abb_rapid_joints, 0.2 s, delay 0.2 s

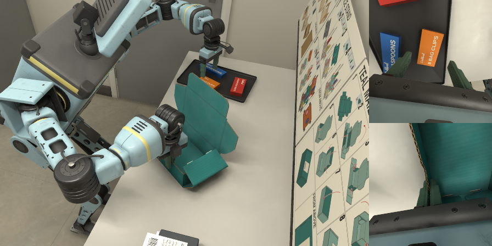R joints 130 44 -89 108 95 -93 -77, 504 -196 49, 2 0 -100, 62 79 1, 2. L joints 146 60 -105 100 101 -92 14, 520 355 86, 0 0 -100, -42 -91 0, 80. Torso joints 297. Base. Camera 702 -869 893, -17 71 -68, 96 26 4
T_ROB_R: MoveAbsJ [129.7,43.7,-89.2,108.2,94.6,-92.6,-77.2], vmax, fine, tool0;
T_ROB_R: g_MoveTo 2.5;
T_ROB_L: MoveAbsJ [146.3,60.0,-105.3,100.4,101.3,-92.0,14.2], vmax, fine, tool0;
T_ROB_L: g_MoveTo 80.4;
Set_torso [297.1];
Set_base [0.0,0.0,0.0];

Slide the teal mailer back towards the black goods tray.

T_ROB_R: MoveAbsJ [129.7,36.3,-89.1,109.3,95.0,-91.9,-47.4], vmax, fine, tool0;
T_ROB_R: g_MoveTo 0.0;
T_ROB_L: MoveAbsJ [146.2,60.0,-105.3,100.4,101.2,-91.9,14.2], vmax, fine, tool0;
